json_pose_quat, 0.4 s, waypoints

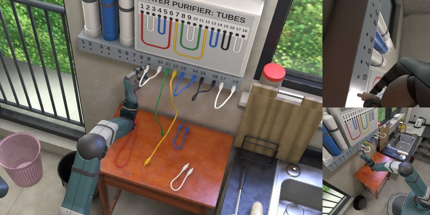R 743 32 429, 78 -45 44, -3 67 74, 2, tips 16 34 124, 16 57 125, 7 45 63. Base. Camera -333 -455 1649, 59 22 -78, 40 -91 4
{"arm": {"position": [0.743, 0.032, 0.429], "rotation": [0.828, 0.359, 0.388, 0.188], "gripper": 0.002, "thumb": [0.016, 0.034, 0.124], "index": [0.016, 0.057, 0.125], "middle": [0.007, 0.045, 0.063]}, "base": [0.000, 0.000, 0.000]}

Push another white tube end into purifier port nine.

{"arm": {"rotation": [0.829, 0.357, 0.389, 0.185], "gripper": 0.000, "thumb": [0.017, 0.058, 0.114], "index": [0.021, 0.032, 0.114]}}
